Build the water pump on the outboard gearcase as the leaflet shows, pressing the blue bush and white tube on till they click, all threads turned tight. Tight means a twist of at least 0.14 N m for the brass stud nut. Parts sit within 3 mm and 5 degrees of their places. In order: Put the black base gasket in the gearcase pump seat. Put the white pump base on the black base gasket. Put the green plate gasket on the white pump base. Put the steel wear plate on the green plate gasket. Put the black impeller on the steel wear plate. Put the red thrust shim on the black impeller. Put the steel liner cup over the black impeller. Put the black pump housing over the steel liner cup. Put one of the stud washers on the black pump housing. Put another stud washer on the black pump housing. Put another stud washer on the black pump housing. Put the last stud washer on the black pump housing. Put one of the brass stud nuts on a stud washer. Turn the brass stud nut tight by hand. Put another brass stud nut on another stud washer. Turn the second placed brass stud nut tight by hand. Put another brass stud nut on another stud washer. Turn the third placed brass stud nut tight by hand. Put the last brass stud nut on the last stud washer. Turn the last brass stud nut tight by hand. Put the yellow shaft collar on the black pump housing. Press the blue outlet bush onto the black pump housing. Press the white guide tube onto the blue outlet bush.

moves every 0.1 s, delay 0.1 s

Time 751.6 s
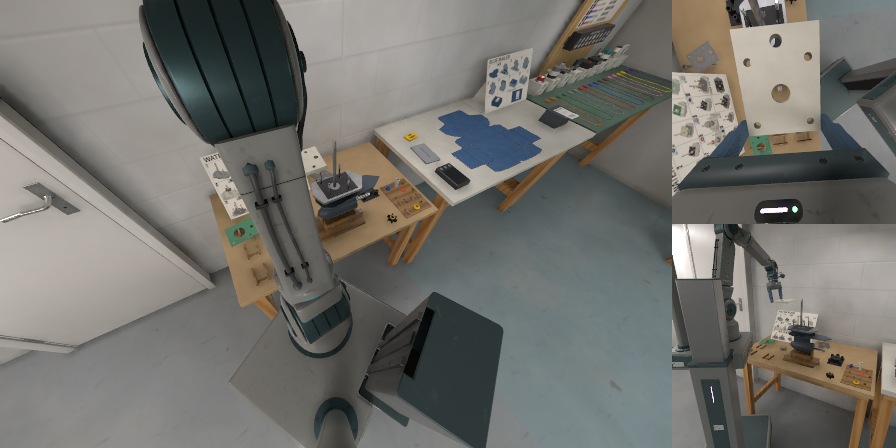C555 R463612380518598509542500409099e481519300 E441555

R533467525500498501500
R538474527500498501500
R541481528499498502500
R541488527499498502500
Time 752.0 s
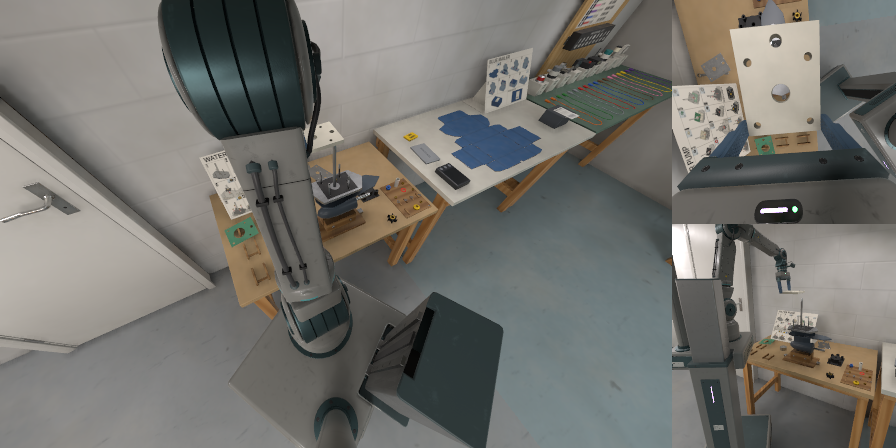C555 R477597390515598508545500411099e484519301 E441555

R530502520499498501500
R517514511500498501500e504504513
R507518505500498500500
R502515501
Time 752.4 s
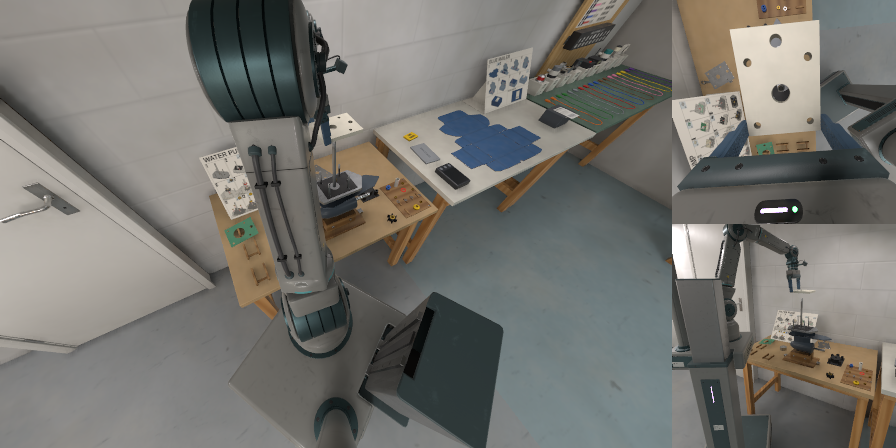C555 R489597399512599507548500412099e484521308 E441555

R500508500
hold
hold
R500507500
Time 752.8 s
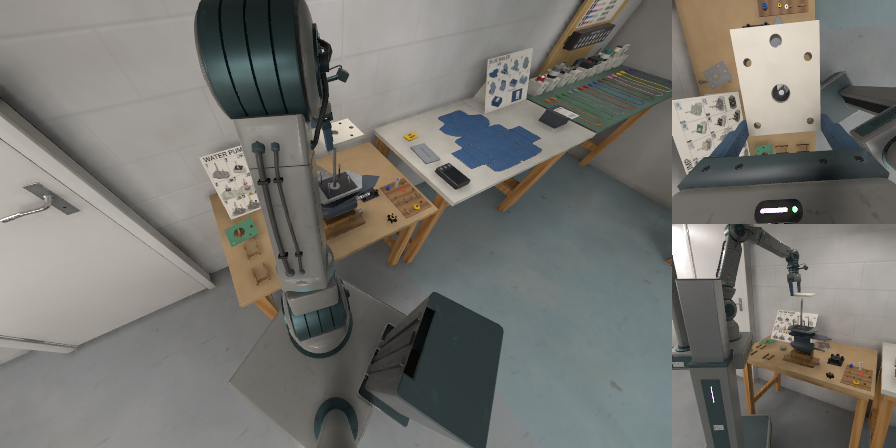C555 R490601399512599507549500413099e485521310 E441555

R499516500
R499525500
R500532499
R500540499
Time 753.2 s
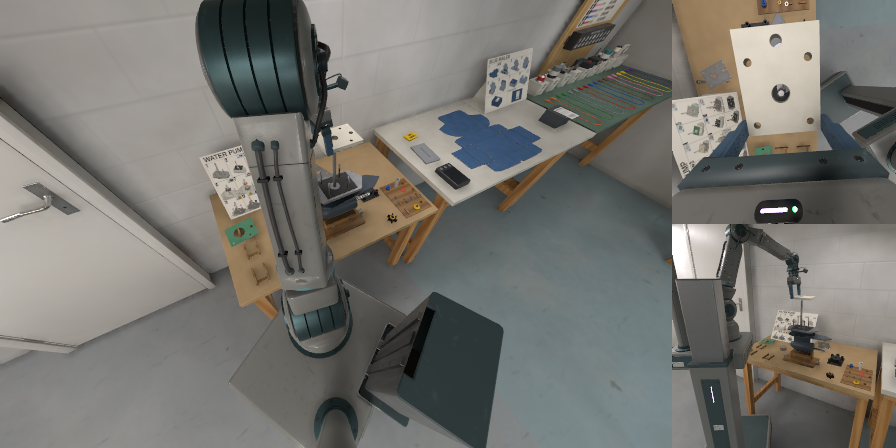C555 R490607399512599507549500413099e484522312 E441555

R500545500
R500547500
R500544500
R500534500
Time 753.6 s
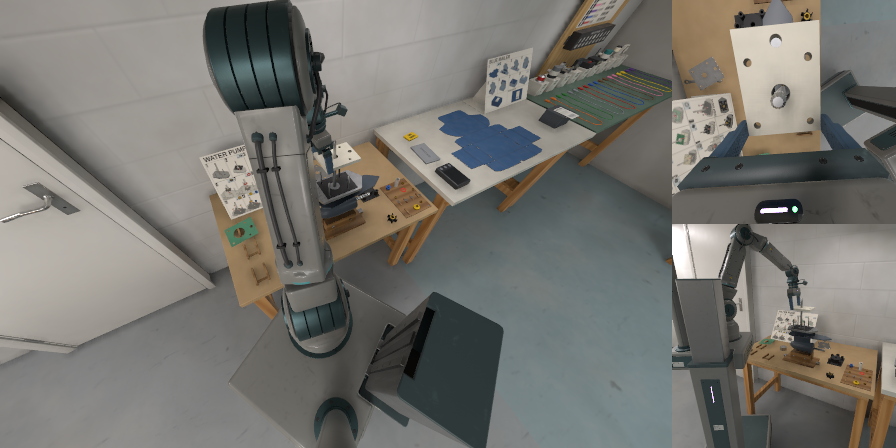C555 R490626399512599506549500413099e482525318 E441555

R500523500
R500513499
R500506499
R500502500
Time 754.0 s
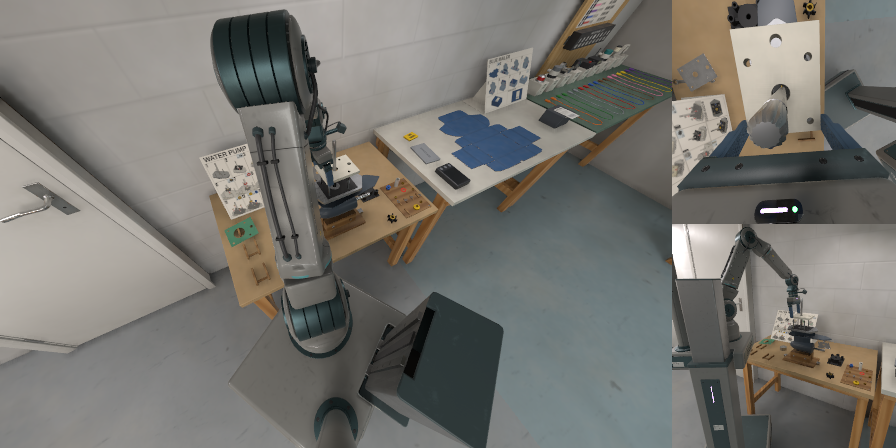C555 R490637399512599507549500413099e480527324 E441555

hold
hold
hold
hold
R500501500
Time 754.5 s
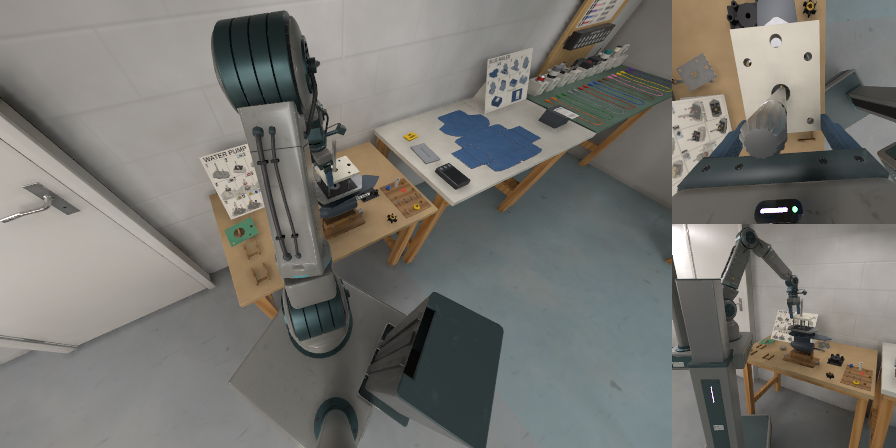C555 R490638399512599507549500413099e480527324 E441555

R500503500
R500503500
R500502500
R500502499
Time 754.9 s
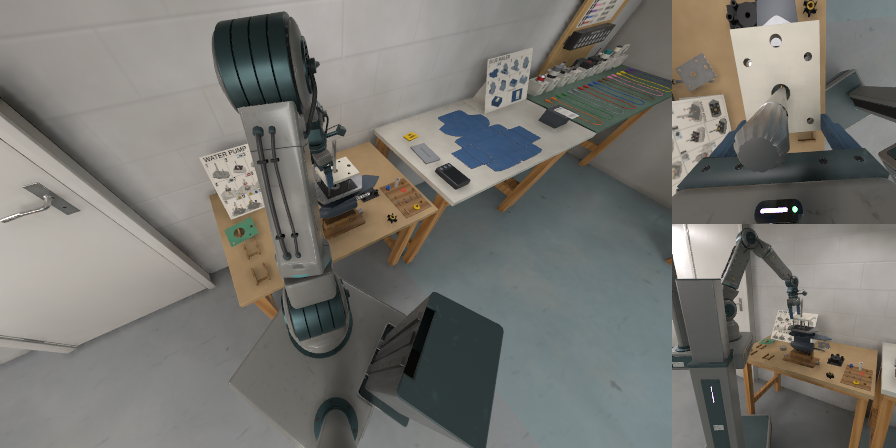C555 R490639399512599507549500413099e480528325 E441555

R500502499
R500502500
R500502500
hold
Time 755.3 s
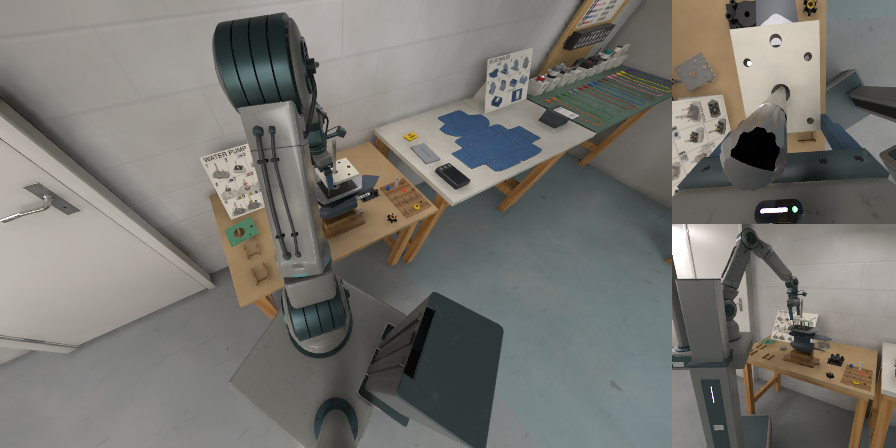C555 R490640399512599507549500413099e480528325 E441555

hold
hold
R500510500
R500521500
R500527500
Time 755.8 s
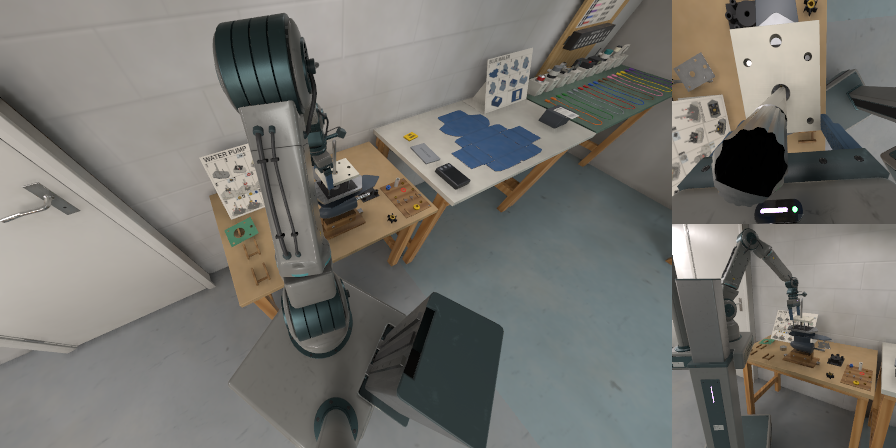C555 R490642399512599507549500413099e480529327 E441555

R500525500
R501519500
R500513500
R500508500e502503505
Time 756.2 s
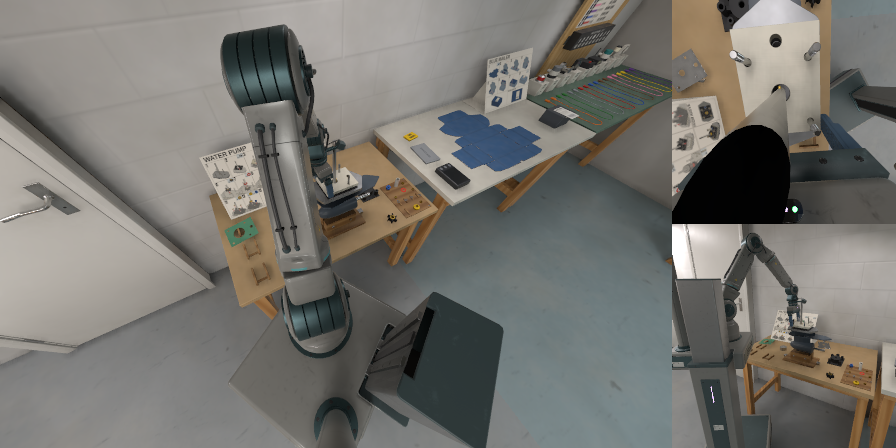C555 R490652399512599507549500413099e478532332 E441555

R500504500
R500502500
hold
hold
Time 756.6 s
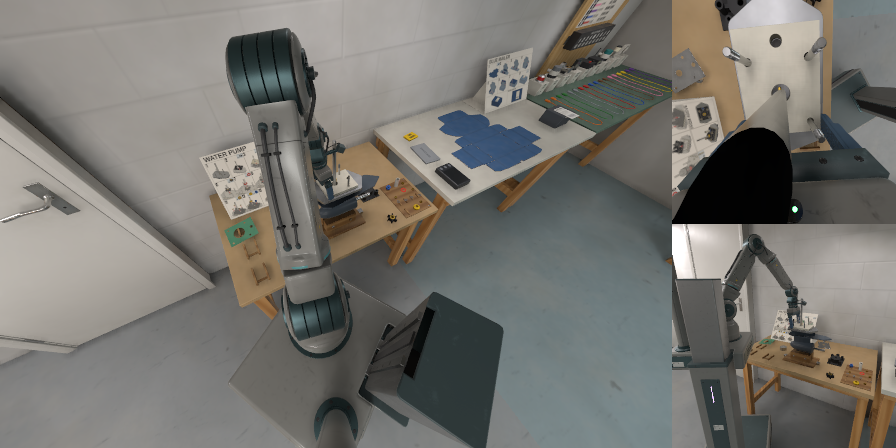C555 R490655399513599507549500413099e479533334 E441555

hold
R500500500500500500510
hold
hold
hold
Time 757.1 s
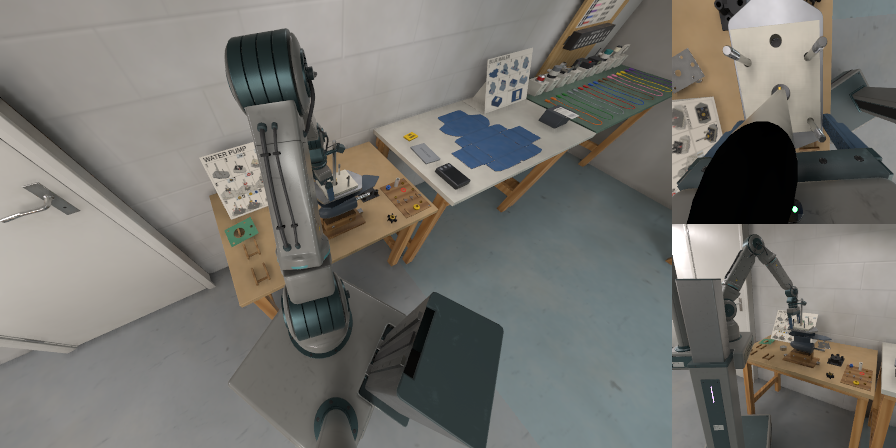C555 R490655399513599506549499413109e478534334 E441555

R497497498
R492491495
R484484491
R477478489
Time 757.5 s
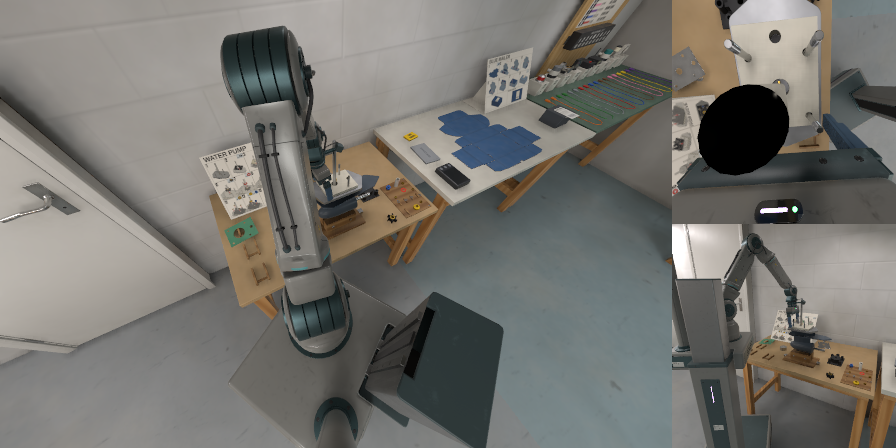C555 R488652398513599507549499413109e478533332 E441555

R468480487
R457487486
R450496486
R447503487501500499500
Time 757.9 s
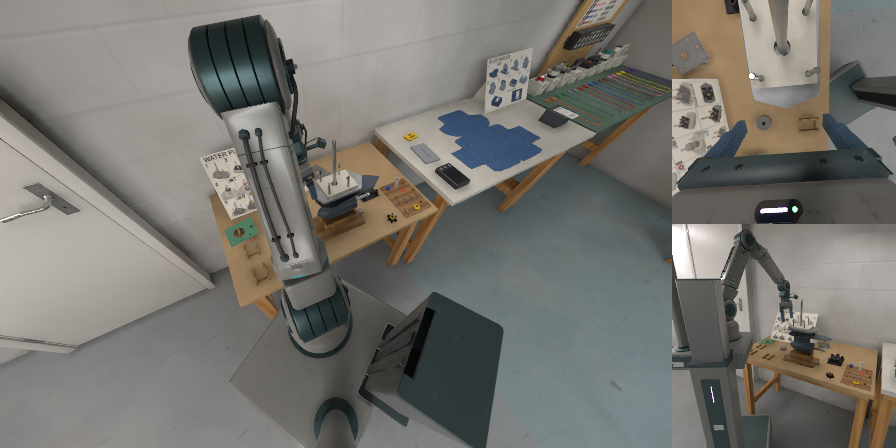C555 R472645392513599507549500413109e474528324 E441555

R448509490
R449514492501500498500
R450518495501500497500
R449520497502499497500
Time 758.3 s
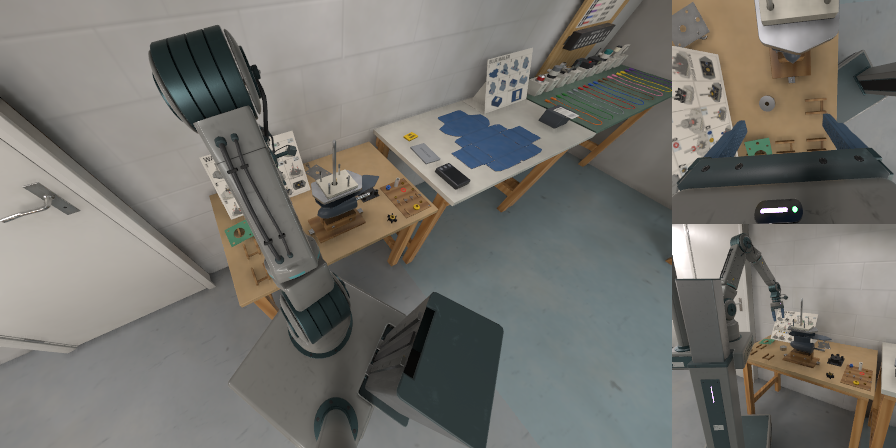C555 R451650388516598508549500413109e463531322 E441555

R450521497502499498500
R451522498501500498500e469520508
R452524499501500498500
R453525499502499498500
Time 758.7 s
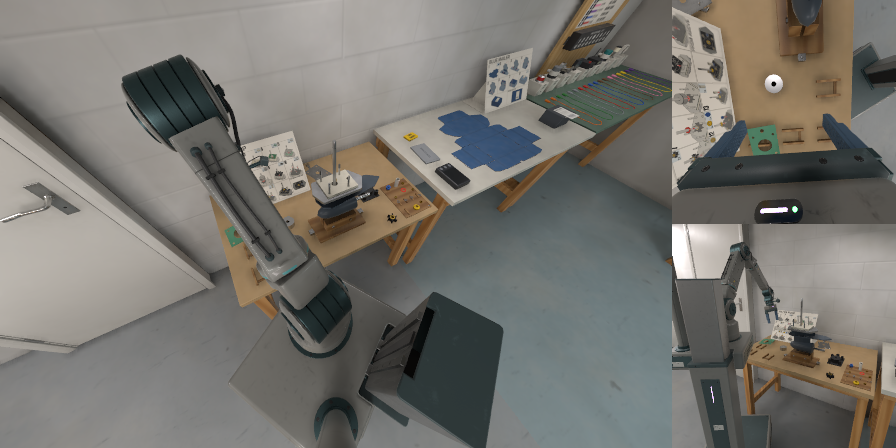C555 R430659387519598510549500413109e449539325 E441555

R453526497502499498500
R453526497502500498500
R454528497501500498500
R455530496501499498500
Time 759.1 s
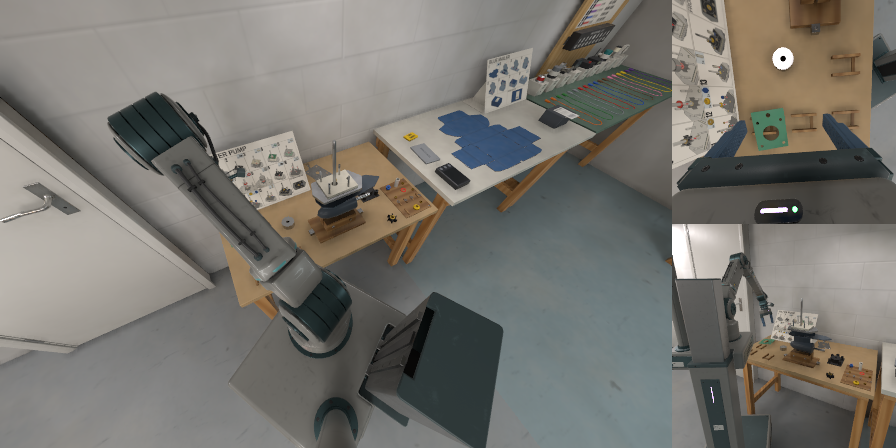C555 R410670386523597513549500413109e434550326 E441555

R457532495502499498500
R459534494502500497500
R461536494502500497500
R463538494
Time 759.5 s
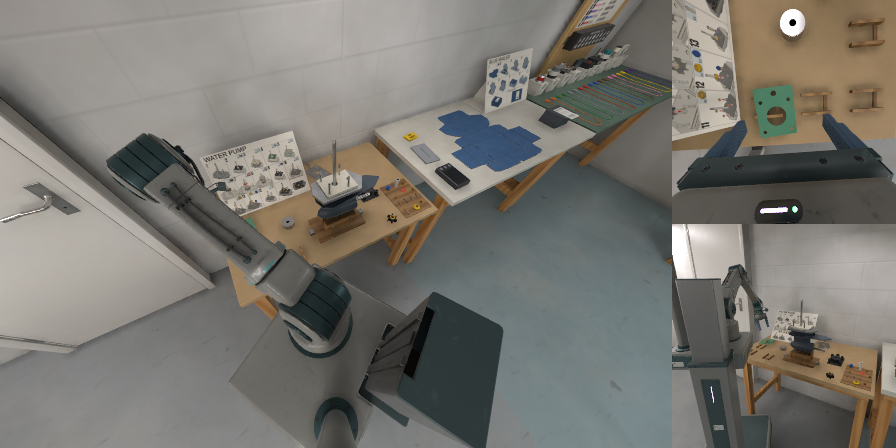C555 R392684384527595515550500413109e420567326 E441555

R470541494502499498500
R479545496
R488542498501500499500
R495533500
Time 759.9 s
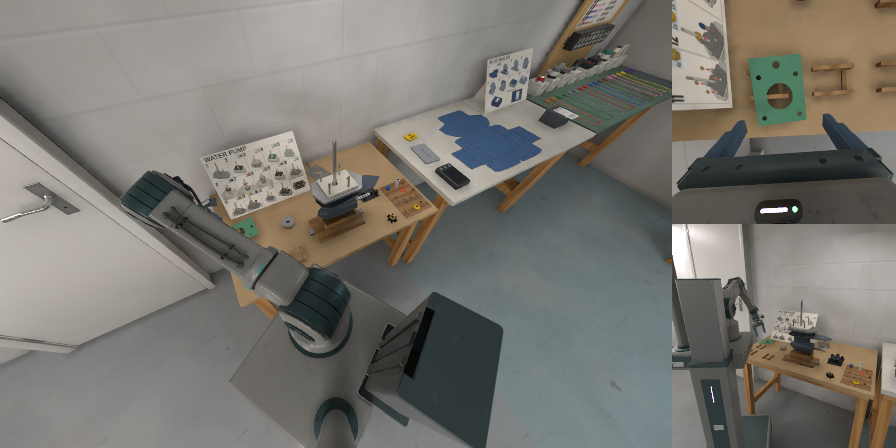C555 R380702382530594517550500414109e410586325 E441555

R499520500
hold
R500501500
hold
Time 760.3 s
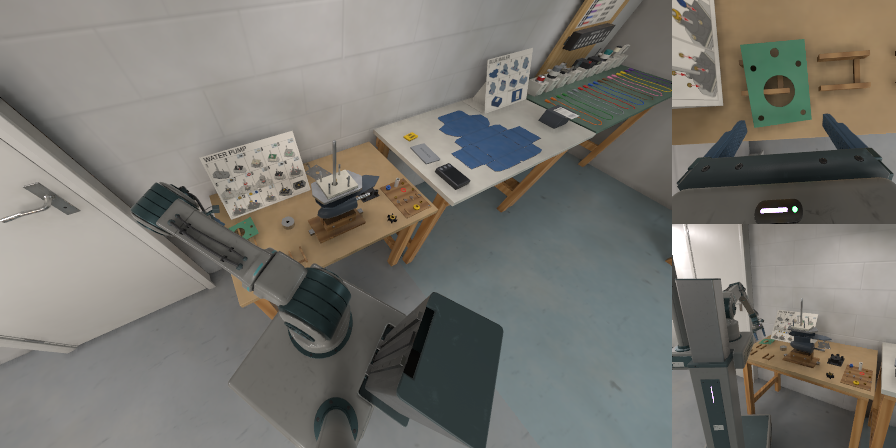C555 R379709381530594517550500413109e408595325 E441555

hold
R503492502e503492503
R506485504e505485502
R513485507e507483505
R519490510
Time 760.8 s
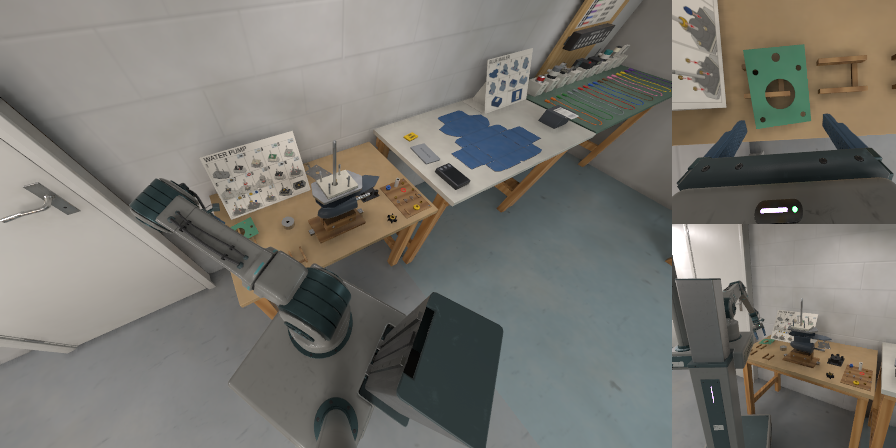C555 R381706382529594517550500414109e409592326 E441555

R522492513
R522492513
R522492512
R521492511
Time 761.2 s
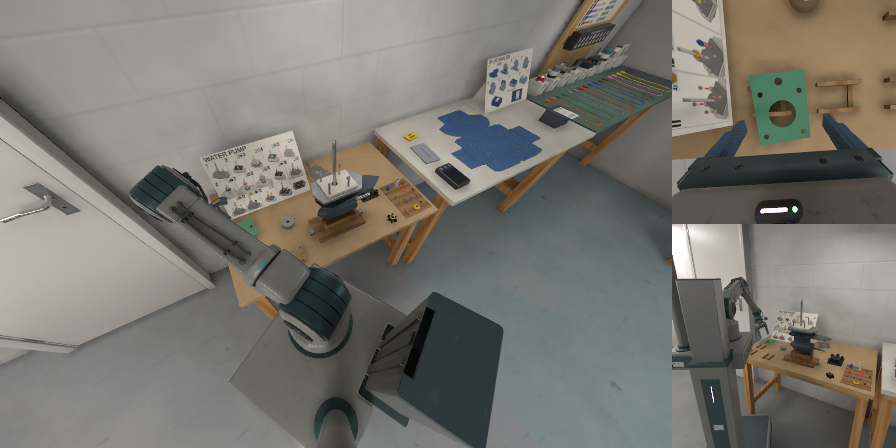C555 R389702387529594517550500414109e413586329 E441555

R513495507
R505498503
hold
hold
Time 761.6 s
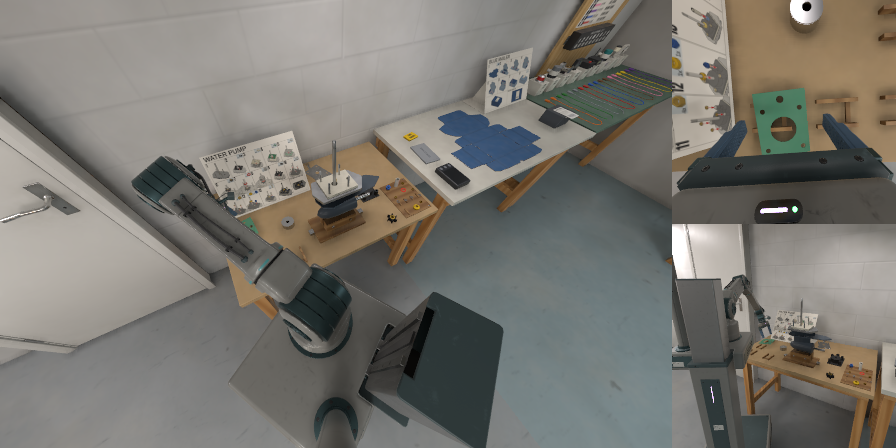C555 R395700390529594517550500414109e415583331 E441555

R494505497501499500500
R486510493503499500500
R479515489504498500500
R476518487505498500500
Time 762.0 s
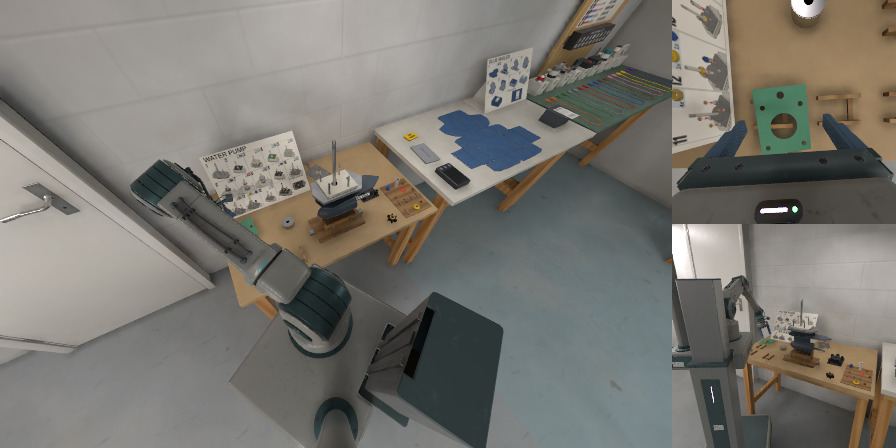C555 R392702389529594519551502414109e413585329 E441555

R479519489505498501500
R484518492504498501500
R492515496503498500500
R497513499
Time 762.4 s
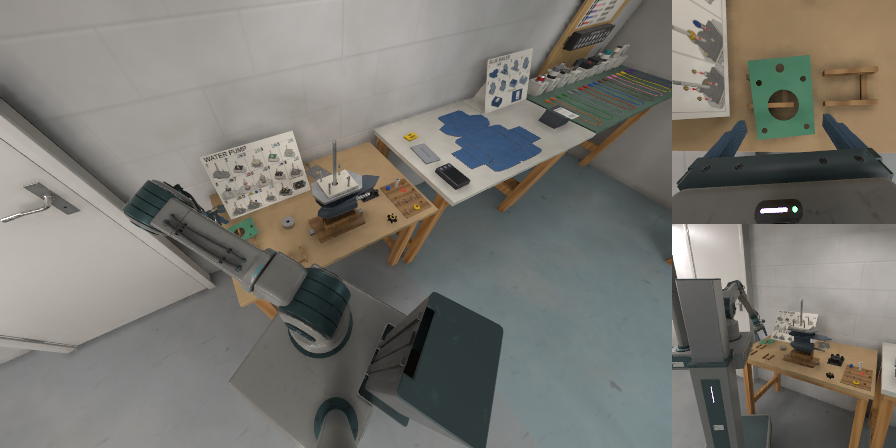C555 R384710384528592526553508416109e408592323 E441555

R499511500
R500510500
R501508500
R501506500
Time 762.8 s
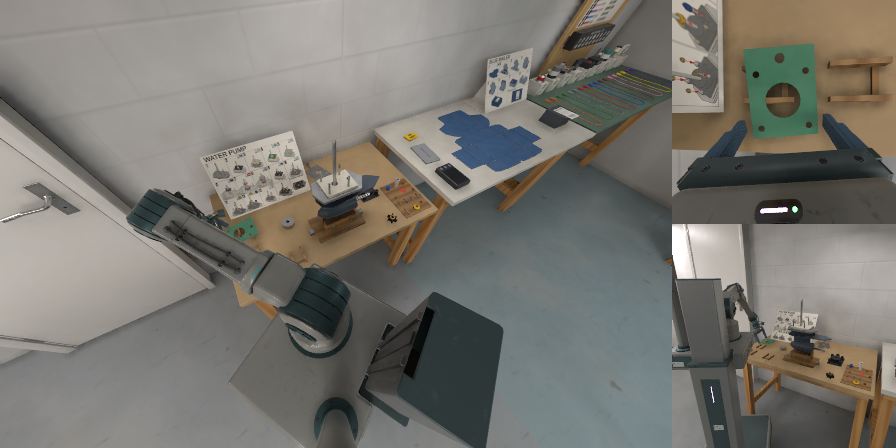C555 R382715384528592528554508416109e406597322 E441555

hold
hold
R500502500500500501487
hold
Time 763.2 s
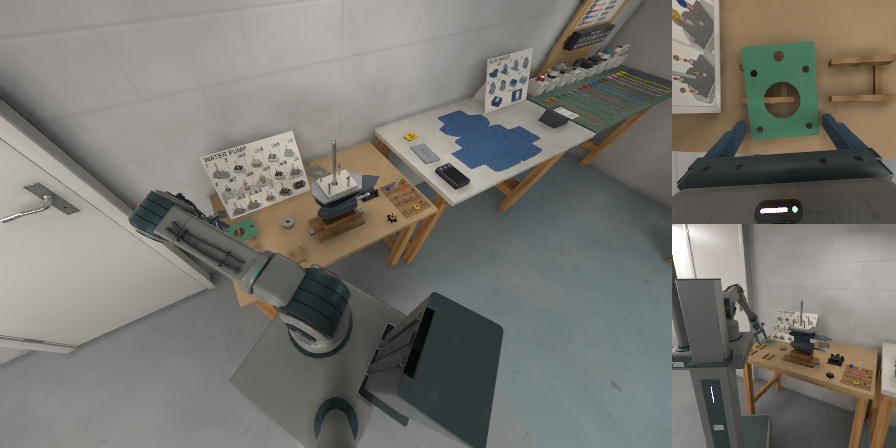C555 R383716384528592527554508416109e406598323 E441555

R500501500
R500501500501500500500
hold
R500501500500500500496
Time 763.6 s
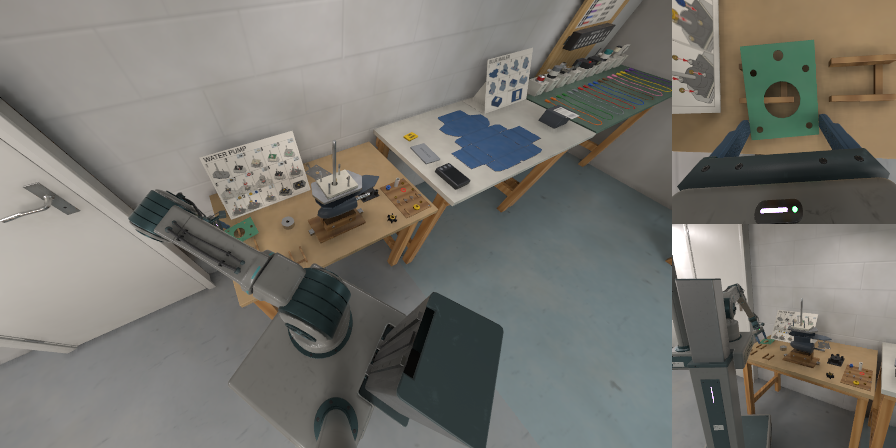C555 R383716384528592527554509416099e406598323 E441555

hold
hold
R500492500
R501482500
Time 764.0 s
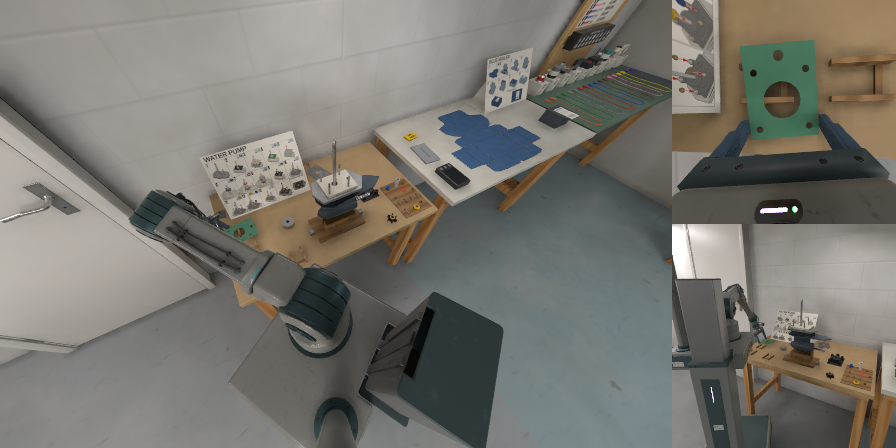C555 R383716384528592527554508416099e407598323 E441555

R502470500
R504463501
R510456502e511460498
R518452503e515455498
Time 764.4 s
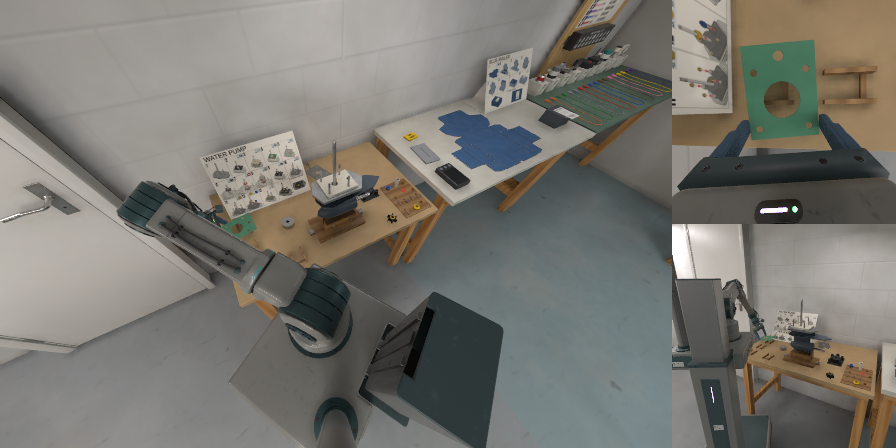C555 R383705384527592527554509416099e408588321 E441555

R523451504e518454497
R525453504
R526453504
R527453504499501500500
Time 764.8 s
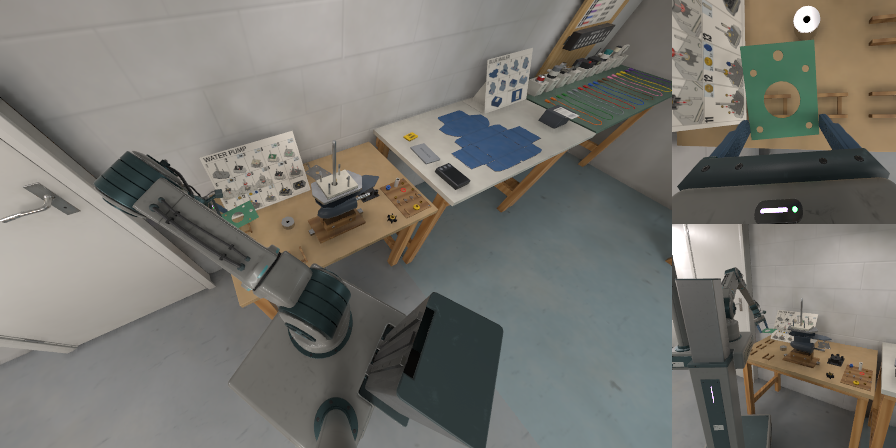C555 R392685385527592527554509417099e415569320 E441555

R528454504498501500500
R528455504498501500500
R529455504498501500500
R530456504
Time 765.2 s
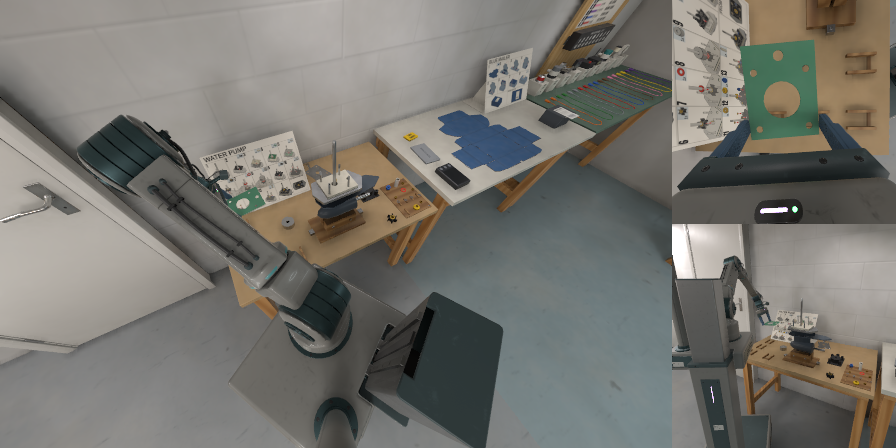C555 R404666387527593525553508416099e426553318 E441555

R532457505498501500500
R532457505
R532458505498501500500e533474495
R533459505e533477494
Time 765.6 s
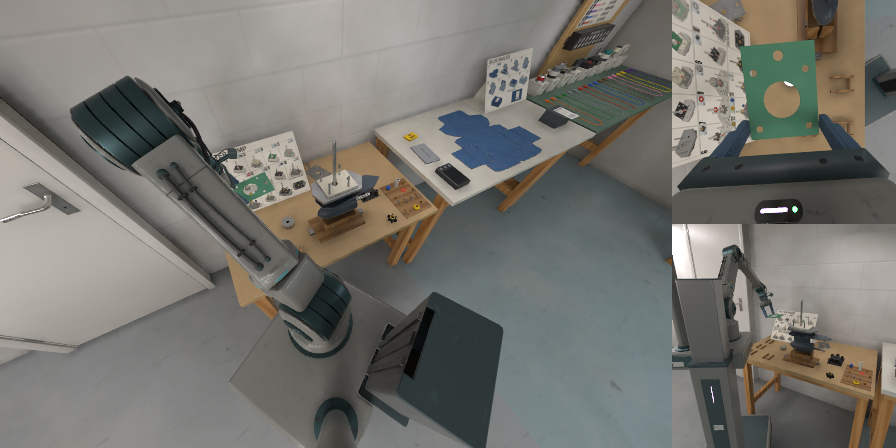C555 R417647389527594523553506415099e439540315 E441555

R535459505498501500500
R535460505
R535460505499501500500
R537461506499501500500
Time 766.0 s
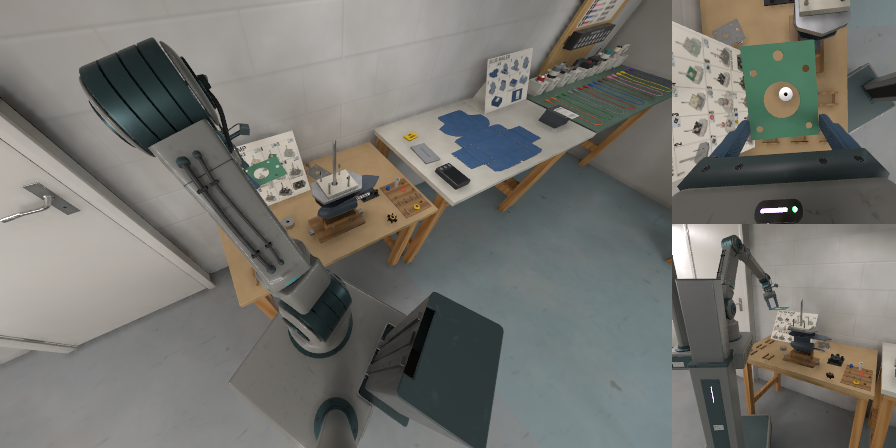C555 R431630391526594520552504414099e453530312 E441555

R538462505498501500500
R539464506498501500500
R540465506498501500500
R541467506
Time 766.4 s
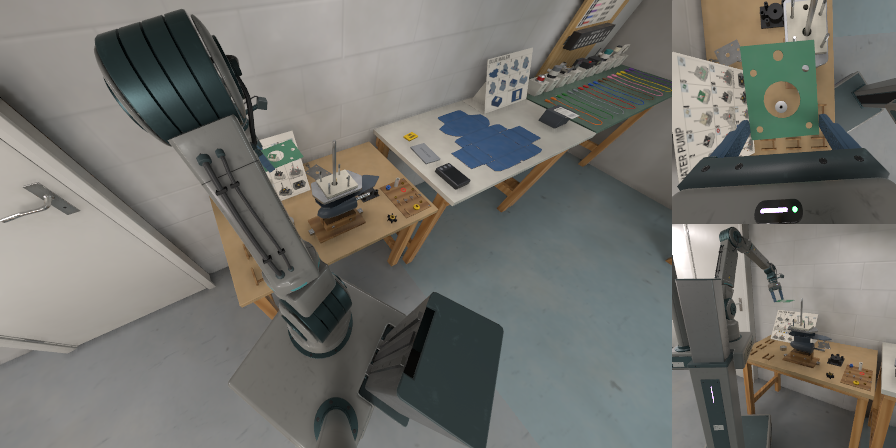C555 R447613394526595518551502414099e464524308 E441555

R543470506499501500500
R545473507499501500500
R547477508498501500500
R550482507498501500500
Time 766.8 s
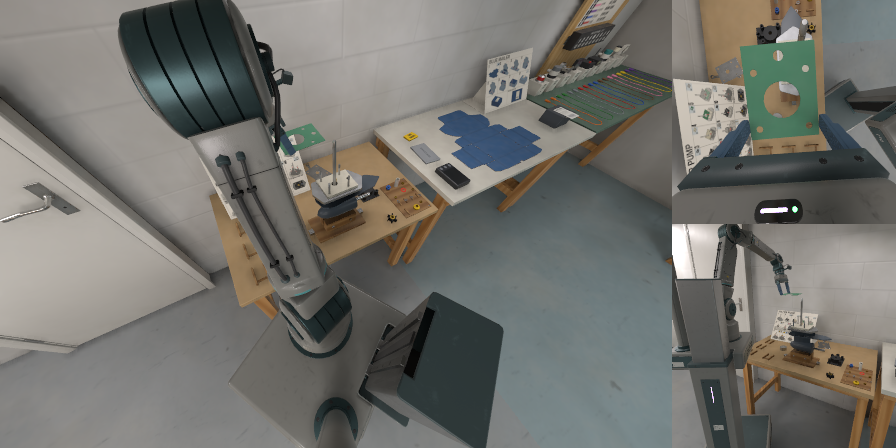C555 R465600396526595516550501413099e473521305 E441555

R551487507
R549492507499501500500
R537504505498501500500
R521515503
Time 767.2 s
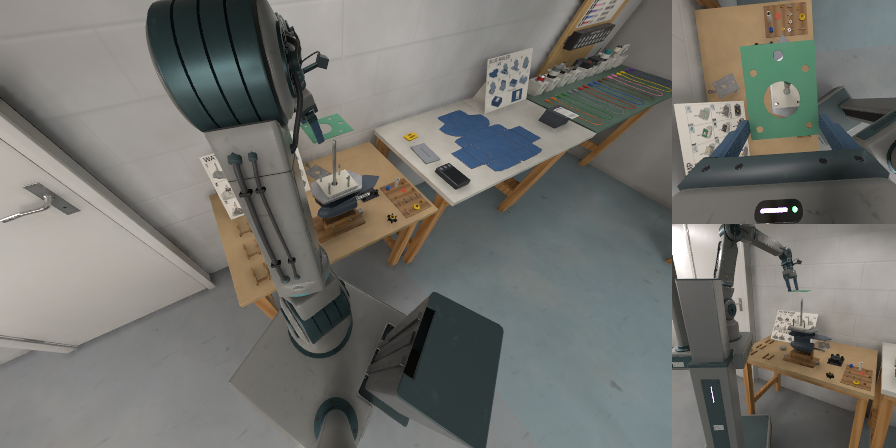C555 R486594399526596514548499413099e478520306 E441555

R508518502
R502515500500500500500
R500509499
hold
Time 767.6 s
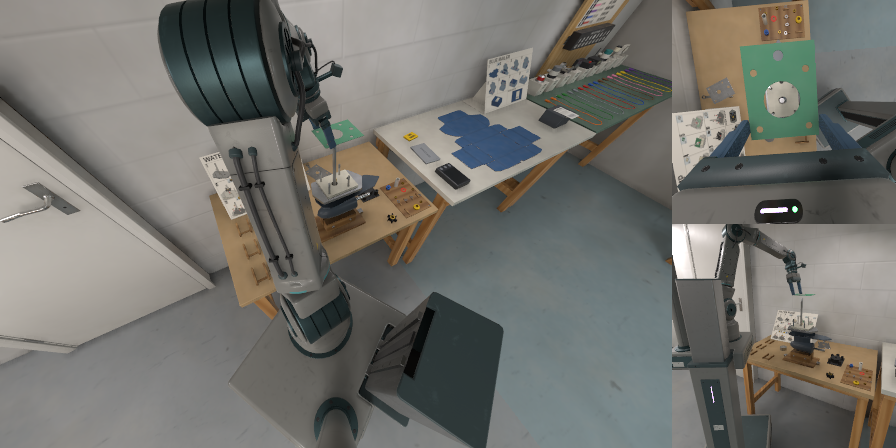C555 R492601400526596512548498412099e478521308 E441555

hold
hold
hold
R500507501
R500515501
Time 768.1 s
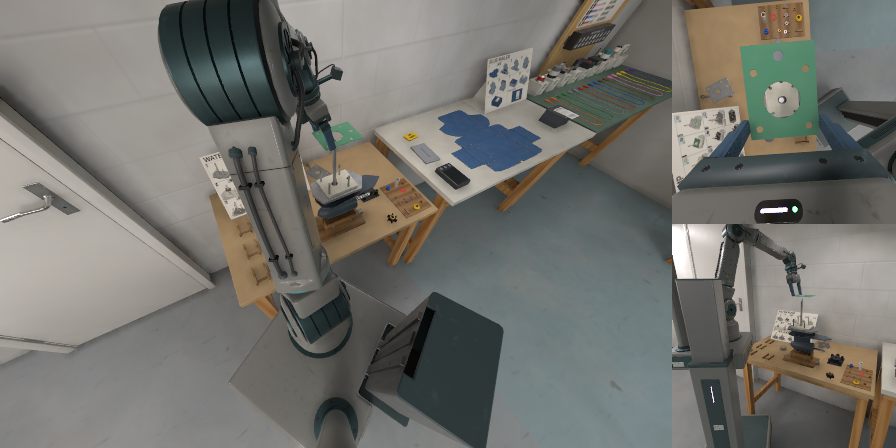C555 R492602400526596512548498412099e478521308 E441555

R500525501
R500533500
R500541500
R500546500
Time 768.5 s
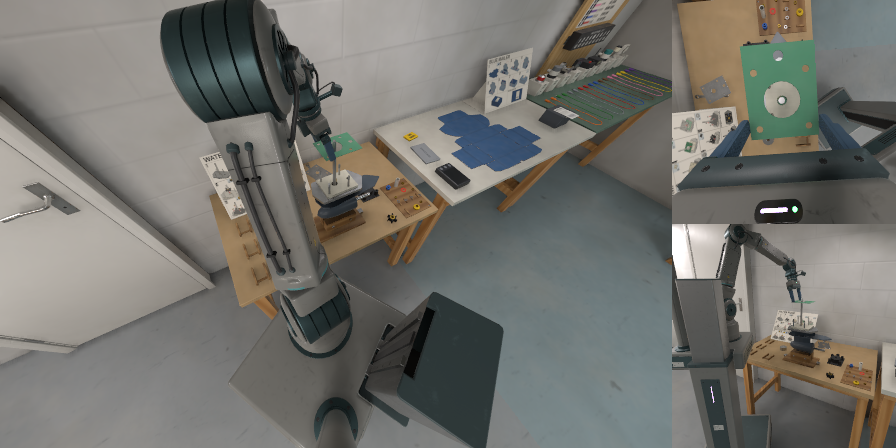C555 R492614400526596512548498412099e476523312 E441555

R500547500
R500544500
R500534499
R500524499
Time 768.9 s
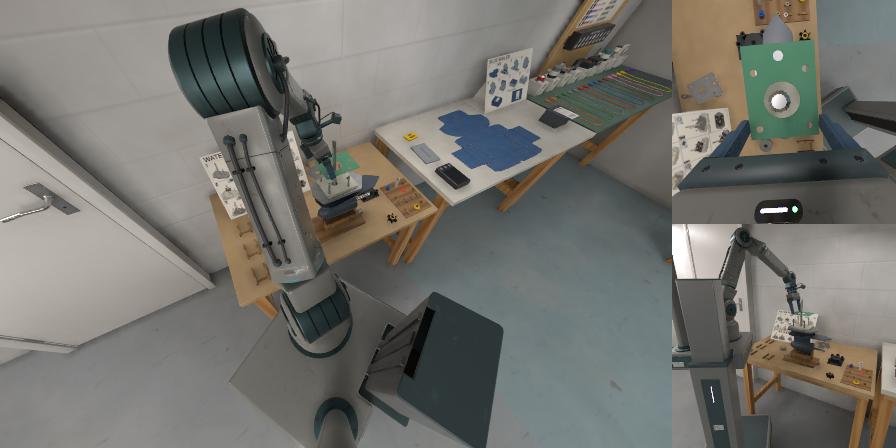C555 R492633400526596511548497412099e472527320 E441555

R500514500
R500507500
hold
hold
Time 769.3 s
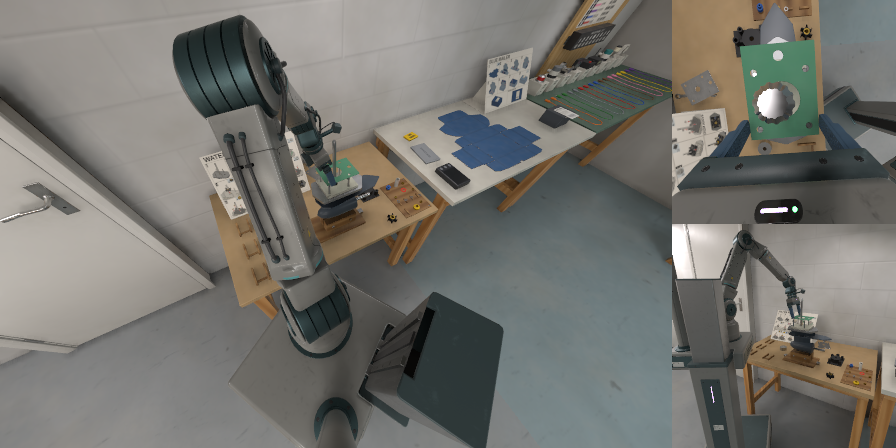C555 R492638400526596512548498412099e470529323 E441555

R500500500
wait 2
R500502500
R500503500
R500504500
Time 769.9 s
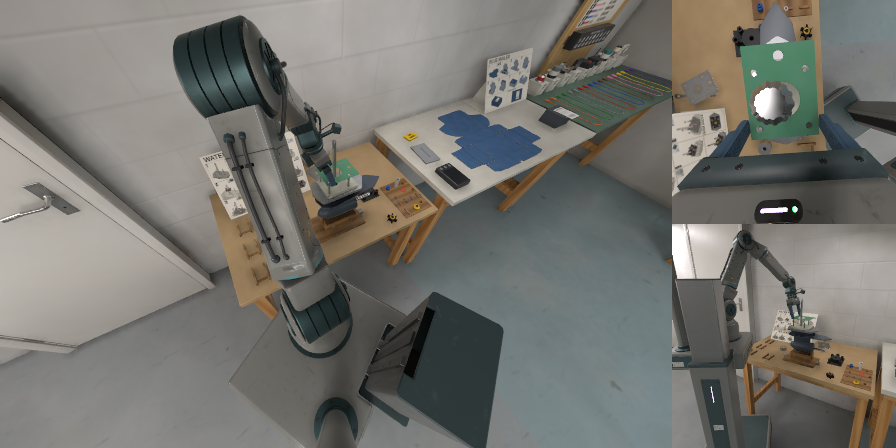C555 R492639400526596512548498412099e470529324 E441555

R500503500
R500502500
R500502500
R500503500
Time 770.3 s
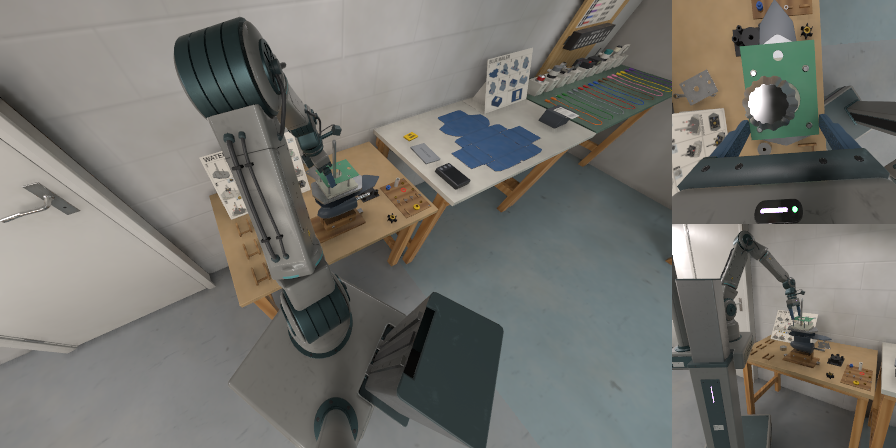C555 R492640400526596512548498412099e470530324 E441555

R500503500
hold
hold
hold
R500508500
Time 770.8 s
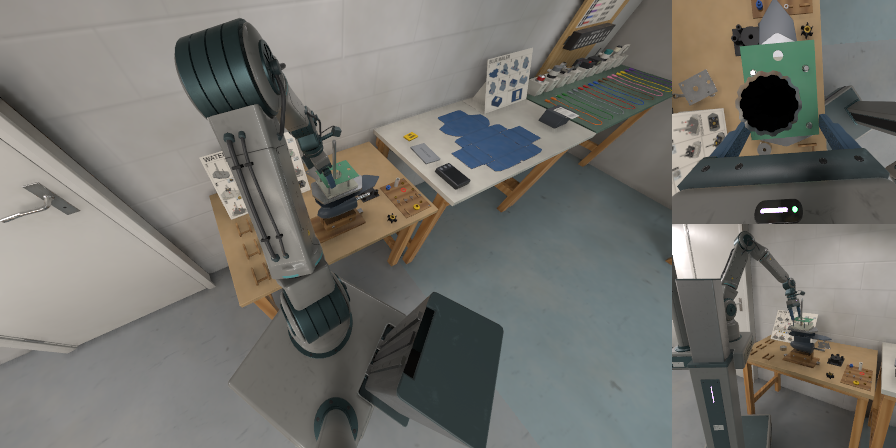C555 R492641400526596512548498412099e470530325 E441555

R500516500
R500521500
R500519500
R500515499500500501500
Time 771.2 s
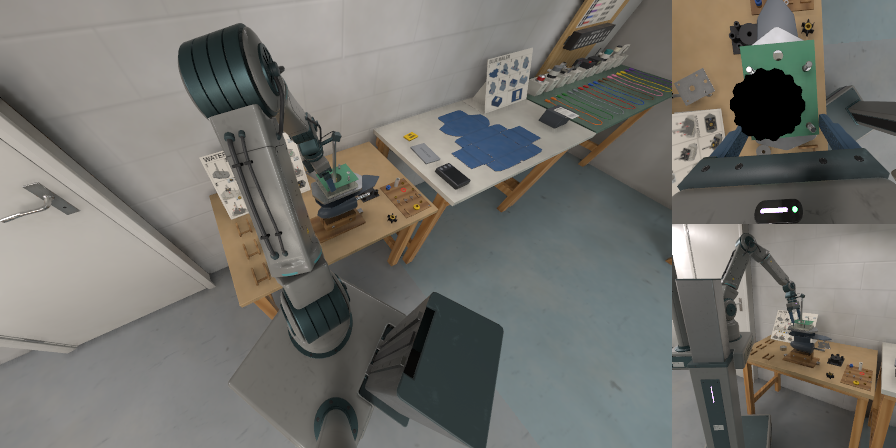C555 R492646400526596512548498412099e468532328 E441555

R500510500
R500506500
R500503500
hold
